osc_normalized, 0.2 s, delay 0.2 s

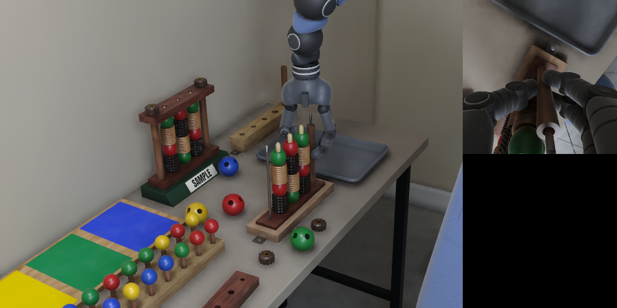R 619 -162 118, -2 0 -100, -84 -54 2, 5, tips 0 -13 176, 15 12 178, -15 16 177. Base. Camera -247 945 840, 63 -62 -46, -73 -68 -7

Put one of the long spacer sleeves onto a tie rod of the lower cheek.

[0.001, 0.000, 0.002, 0.000, 0.000, 0.000, 0.89, 0.000, -0.020, 0.002, 0.000, 0.022, 0.003, 0.000, 0.024, 0.002, 0.000, 0.000, 0.000]
